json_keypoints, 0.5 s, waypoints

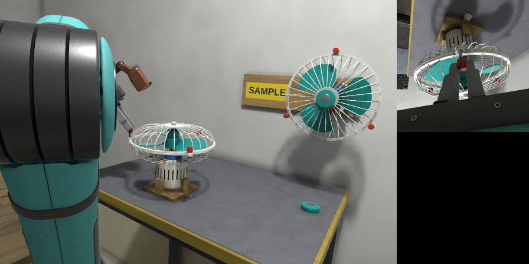R 290 111 1038, 37 -48 -79, 79 61 0, 12. Camera -216 -491 1185, 80 56 -20, 58 -81 6
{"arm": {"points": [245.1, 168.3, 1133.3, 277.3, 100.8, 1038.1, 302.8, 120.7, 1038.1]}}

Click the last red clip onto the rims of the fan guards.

{"arm": {"points": [244.8, 168.4, 1124.0, 281.9, 104.8, 1028.8, 297.7, 117.0, 1028.8]}}
